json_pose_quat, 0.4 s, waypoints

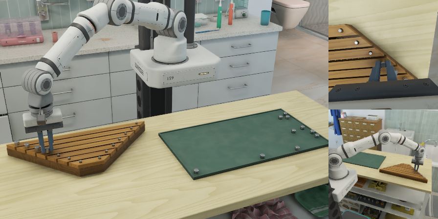R 484 -587 67, 0 0 -100, -1 -100 0, 14. Base. Camera 1626 -635 746, -83 32 -45, 36 93 1
{"arm": {"position": [0.484, -0.587, 0.067], "rotation": [0.000, -1.000, 0.003, 0.000], "gripper": 0.014}, "base": [0.000, 0.000, 0.000]}

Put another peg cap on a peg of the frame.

{"arm": {"position": [0.485, -0.587, 0.063], "rotation": [0.001, -1.000, 0.003, 0.000], "gripper": 0.000}}
